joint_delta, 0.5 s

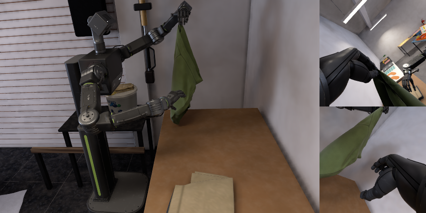R joints 22 64 -18 102 135 -45 -67, 519 -242 352, 35 61 -71, 35 62 70, 60, tips 13 3 105, 18 76 105, 3 76 105, -10 76 102, -23 78 90. L joints 107 31 -64 61 149 -74 -46, 528 61 697, -2 -67 -74, 3 74 -67, 0, tips 14 -39 102, 16 -48 105, 4 -43 104, -10 -41 102, -23 -42 92. Torso joints 804. Base. Camera 637 -1392 888, -16 89 -43, 99 14 -8

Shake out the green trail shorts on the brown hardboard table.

R500500500500500500500499t500500500i500500500m500500500r500500500l500501500 L501500500499500499500500t501486493i500513495m500504498r500499500l500500500
